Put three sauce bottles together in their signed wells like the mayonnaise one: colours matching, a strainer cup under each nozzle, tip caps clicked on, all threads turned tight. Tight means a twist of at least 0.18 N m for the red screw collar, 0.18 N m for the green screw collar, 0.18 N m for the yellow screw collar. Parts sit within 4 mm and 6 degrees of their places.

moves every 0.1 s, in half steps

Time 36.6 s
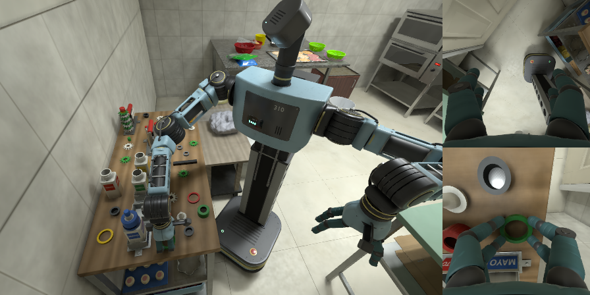C542 R459688331500600500515500401035t519474630i519526630m481526630r481474631e455621407 L582624306500600500417500556112t519566631i519434631m481434631r481566631e650588334

R490394547500504500500
R486386568500506500500
R480392591
R474398604502506500500
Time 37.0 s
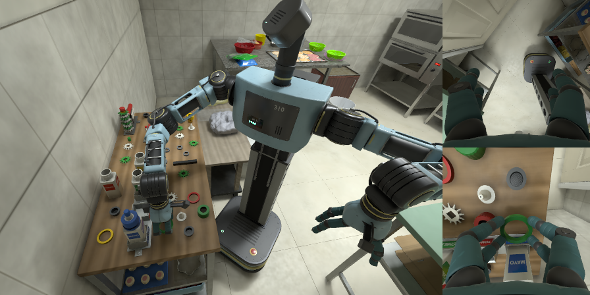C542 R457673338499600499513499401035t519474630i519526630m481526630r481474631e446617416 L582624306500600500417500556112t519566631i519434631m481434631r481566631e650588334

R468406614502506500500e447466597
R460414617502506500500e452460602
R448422617502506500500
R433432614
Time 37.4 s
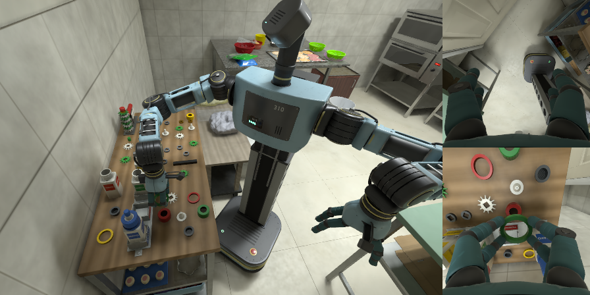C542 R451657357499600499509499400035t519474630i519526630m481526630r481474631e438611433 L582624306500600500417500556112t519566631i519434631m481434631r481566631e650589334

R416444609502506498500
R403456601
R396468590502506498500
R397478580502506500500
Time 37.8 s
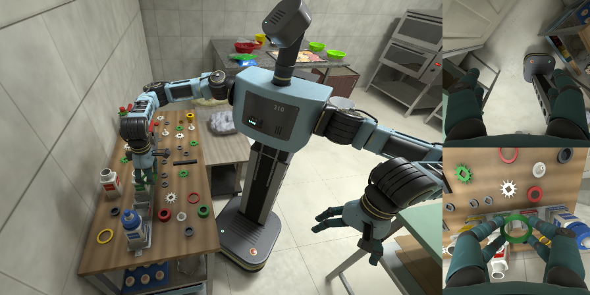C542 R437649373500600499507499400035t519474630i519526630m481526630r481474631e435605450 L582624306500600500417500556112t519566631i519434631m481434631r481566631e650589334

R411492567
R428506554502506502500
R453516535
R475518519
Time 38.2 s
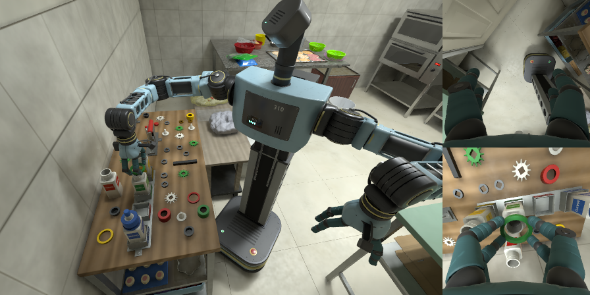C542 R425649382500600500504500400035t519474630i519526630m481526630r481474631e436603458 L582624306500600500417500556112t519566631i519434631m481434631r481566631e650589334

R489514508
hold
R501504504
hold
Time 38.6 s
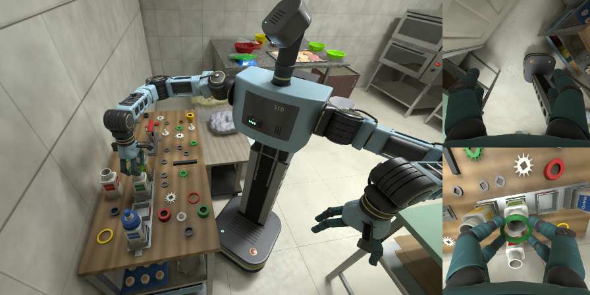C542 R422651383500600500503500400035t519474630i519526630m481526630r481474631e436603459 L582624306500600500417500556112t519566631i519434631m481434631r481566631e650589334

hold
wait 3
R502500500
R504500499
hold
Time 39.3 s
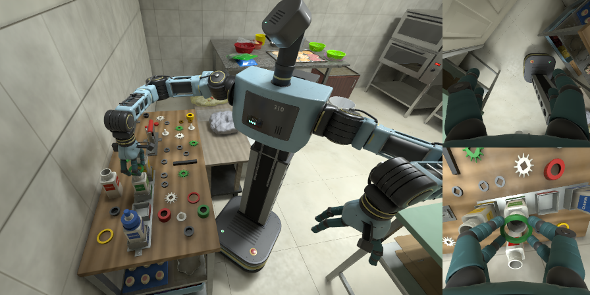C542 R423651383500600500503500400035t519474630i519526630m481526630r481474631e436603458 L582624306500600500417500556112t519566631i519434631m481434631r481566631e650589334

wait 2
R502500500
R502500498500500498500
R502504498
R502510500
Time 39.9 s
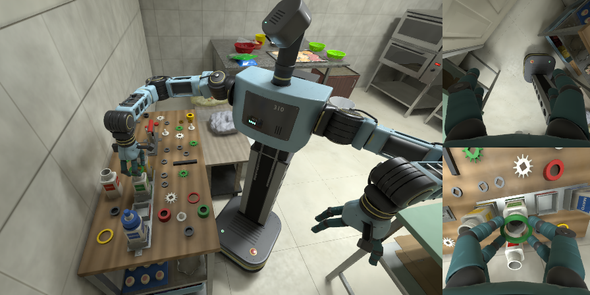C542 R423651383500600500503500400035t519474630i519526630m481526630r481474631e436603458 L582624306500600500417500556112t519566631i519434631m481434631r481566631e650589334

R502518502
R500524502
R500526502
R500528502
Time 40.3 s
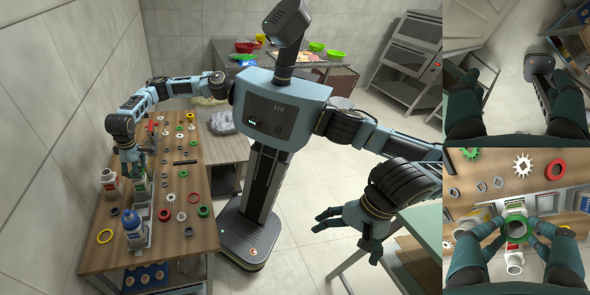C542 R423655383501600500503500400035t519474630i519526630m481526630r481474631e436604458 L582624306500600500417500556112t519566631i519434631m481434631r481566631e650589334

R502528502
R502528502
R502524502
R502518502t499513497i501477492m501477492r501523492
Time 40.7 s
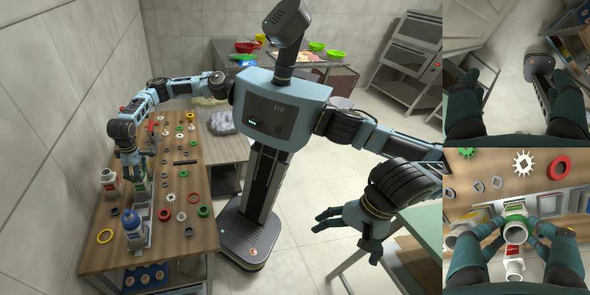C542 R423659383501600500503500400035t519474630i519526630m481526630r481474631e436606458 L582624306500600500417500556112t519566631i519434631m481434631r481566631e650589334

hold
R500506502
R500502502
hold
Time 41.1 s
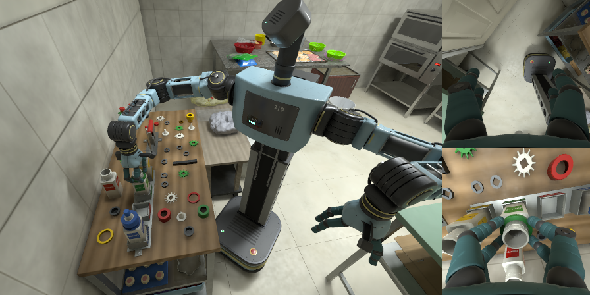C542 R423661383500600500503500400035t519474630i519525630m481526630r481474630e436606458 L582624306500600500417500556112t519566631i519434631m481434631r481566631e650589334

hold
R500500502498502500500t500507499i500488497m500488497r500512497
Rt501500500i500499500m500499500r500499500
R500500502500502500500t500498500i500502500m500502500r500498500
R502500502500502500500t500496500i500504500m500504500r500496500
